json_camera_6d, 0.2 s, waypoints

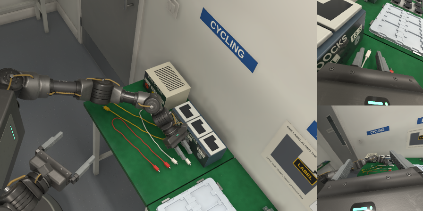R -240 123 1045, 54 -57 62, 81 55 -21, 110. L 127 225 1669, 53 83 18, -66 54 -52, 34. Base. Camera 1486, 14 -60 -79
{"right": {"position": [-0.240, 0.123, 1.045], "rotation": [0.217, -0.614, -0.759, 0.812, 0.545, -0.209], "gripper": 0.110}, "left": {"position": [0.127, 0.225, 1.669], "rotation": [0.533, -0.159, -0.831, -0.658, 0.541, -0.524], "gripper": 0.034}, "base": [0.000, 0.000, 0.000]}

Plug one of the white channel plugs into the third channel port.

{"right": {"position": [-0.241, 0.122, 1.045], "rotation": [0.217, -0.614, -0.759, 0.812, 0.545, -0.209], "gripper": 0.110}, "left": {"position": [0.130, 0.229, 1.673], "rotation": [0.533, -0.160, -0.831, -0.657, 0.541, -0.525], "gripper": 0.034}, "base": [0.000, 0.000, 0.000]}
